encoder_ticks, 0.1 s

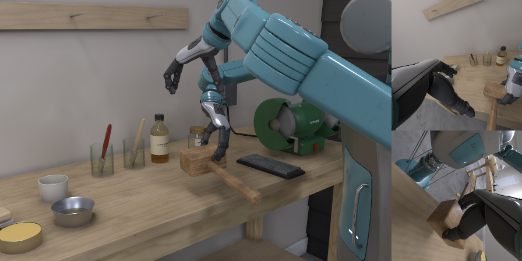R joints -48 119 51 97 142 -68 -112, 466 -279 1023, 32 13 -94, -54 84 -6, 68, tips 16 6 125, 21 88 125, 4 89 126. L joints 128 9 -84 85 -91 72 -98, 491 -105 1232, -7 -39 -92, -99 15 1, 96, tips 15 9 124, 21 -103 125, 4 -104 125. Torso joints 284. Camera 409 882 1373, 8 -97 -24, -100 -8 0
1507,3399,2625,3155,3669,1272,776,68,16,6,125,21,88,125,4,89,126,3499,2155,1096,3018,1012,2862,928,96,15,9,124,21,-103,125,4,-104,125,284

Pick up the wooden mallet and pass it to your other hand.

1472,3444,2650,3102,3699,1206,676,53,18,47,116,20,60,122,4,73,123,3405,2212,1084,3102,940,2738,969,96,15,10,124,21,-103,125,4,-103,125,284
